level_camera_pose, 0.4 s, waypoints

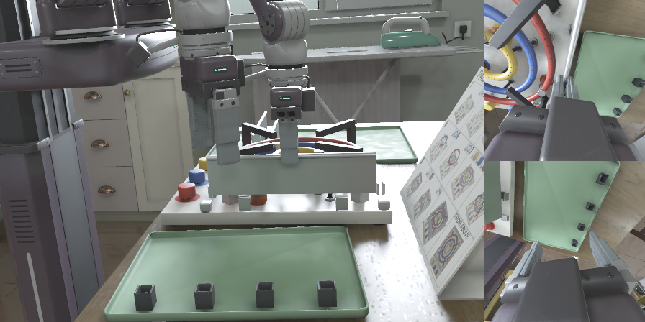R -50 182 707, 0 100 0, 39 0 -92, 94. L 65 253 884, 0 100 0, -14 0 -99, 8. Base. Camera 383, -2 28 96, 100 7 0
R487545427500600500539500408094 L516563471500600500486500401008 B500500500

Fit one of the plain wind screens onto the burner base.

L517563471500600500486500401000
